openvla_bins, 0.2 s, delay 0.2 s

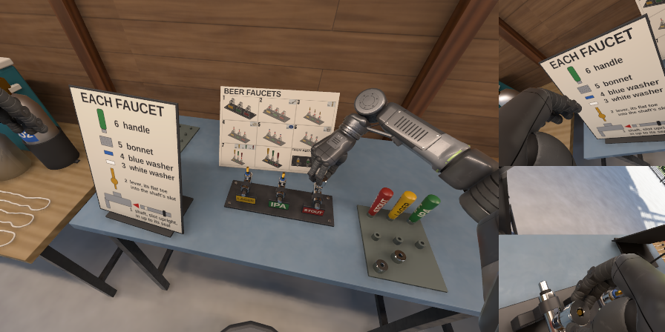R 213 34 621, -4 72 69, -87 32 -38, 21, tips 15 30 124, 24 66 125, 6 66 125, -10 43 56, -22 42 51. L -323 -20 294, 0 70 71, 16 70 -69, 96, tips 15 12 123, 21 -106 124, 4 -106 125, -13 -107 122, -28 -104 102. Base. Head -9 45. Camera 619, 0 -70 -71

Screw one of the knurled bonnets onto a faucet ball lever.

128 132 132 128 128 128 16 128 128 128 128 128 128 128 128 128 128 128 128 128 128 128 128 128 128 128 128 128 255 128 128 128 128 128 128 128 128 128 128 128 128 128 128 128 128 128 128 128 128
